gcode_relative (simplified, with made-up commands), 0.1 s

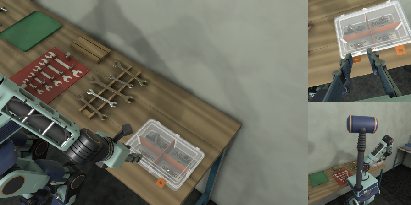R 215 -475 926, 54 0 -84, 1 -100 0, 40. Base. Camera -140 -866 1851, 48 40 -79, 64 -77 0

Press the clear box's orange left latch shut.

G91 G1 X1.5 Y-1.4 Z0.7 A-0.1 B3.7 C0.0 S39.6
